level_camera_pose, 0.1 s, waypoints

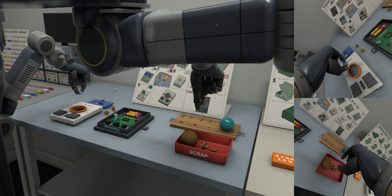R 152 228 645, 0 100 0, 48 0 88, 13, tips 15 27 124, 15 67 126, 6 44 74, -10 40 66, -21 39 60. L -266 272 907, -2 99 16, -60 12 -79, 2, tips 15 -35 124, 16 -59 125, 7 -45 63, -10 -42 56, -22 -42 51. Base. Camera 382, 0 32 95, 100 0 0
R538557411500600500548500588013t500500500i500500500m500500500r500500500l500500500 L434568477498599516440512421002t500500500i500500500m500500500r500500500l500500500 B500500500

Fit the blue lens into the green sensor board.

R538557411499600501548500588012t500502500i500499500m500499499 L452568470497598521445516418000t501490497i501509496l501501501 B501500500
